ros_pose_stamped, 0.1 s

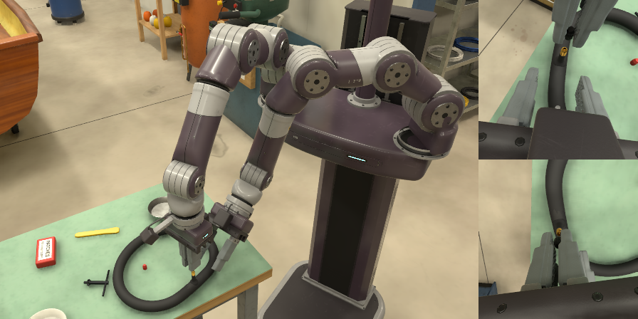R 545 -130 94, 0 0 -100, -11 -99 0, 9. L 494 -124 56, 77 -8 -64, -9 -100 1, 47. Base. Camera 1039 325 839, -68 -45 -58, -56 83 0
right_pose: {position: {x: 0.5455, y: -0.1304, z: 0.0936}, orientation: {x: -0.998, y: 0.057, z: -0.002, w: 0.000}}
right_gripper: {position: 0.0089}
left_pose: {position: {x: 0.4942, y: -0.1243, z: 0.0558}, orientation: {x: 0.903, y: -0.041, z: 0.426, w: 0.025}}
left_gripper: {position: 0.0466}
base: {forward: 0.0000, left: 0.0000, turn_left: 0.000}

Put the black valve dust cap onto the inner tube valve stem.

right_pose: {position: {x: 0.5458, y: -0.1308, z: 0.0931}, orientation: {x: -0.998, y: 0.057, z: -0.002, w: 0.000}}
right_gripper: {position: 0.0002}
left_pose: {position: {x: 0.4965, y: -0.1253, z: 0.0548}, orientation: {x: 0.903, y: -0.041, z: 0.426, w: 0.025}}
base: {forward: 0.0002, left: 0.0002, turn_left: 0.000}
